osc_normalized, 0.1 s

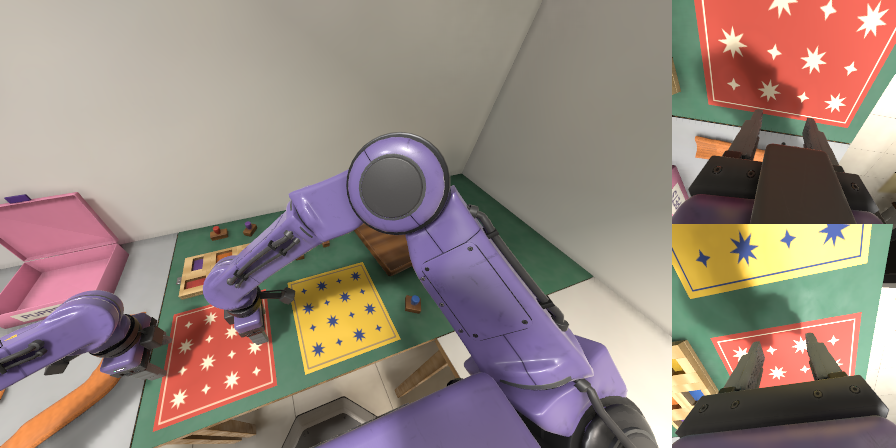R 381 86 52, 0 0 -100, -100 0 0, 59. L 381 306 51, 0 0 -100, -100 0 0, 59. Base. Camera 127 -25 619, 66 -22 -72, -32 -95 0

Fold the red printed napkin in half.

[0.000, 0.000, -0.057, 0.000, 0.000, 0.000, -0.26, 0.001, 0.000, -0.050, 0.000, 0.000, 0.000, -0.26, 0.000, 0.000, 0.000]
